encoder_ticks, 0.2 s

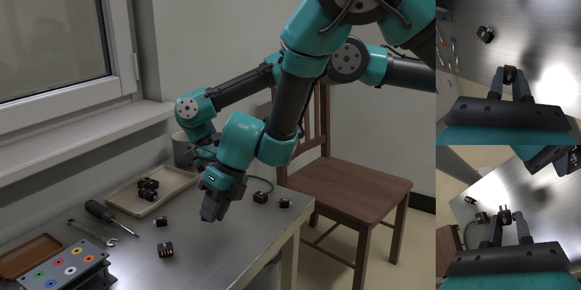R joints -29 81 41 13 92 -118, 640 178 842, -59 21 -78, 47 88 -12, 28. L joints 5 39 124 -97 37 67, 610 311 839, 26 33 -91, -24 -89 -39, 20. Camera 267 917 1313, 43 -81 -41, -89 -46 -3
1723,2964,2520,2196,3098,708,28,2104,2495,3454,941,2466,2808,20

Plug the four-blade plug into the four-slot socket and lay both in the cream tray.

1743,2958,2512,2266,3113,837,0,2054,2516,3381,1175,2518,2548,0
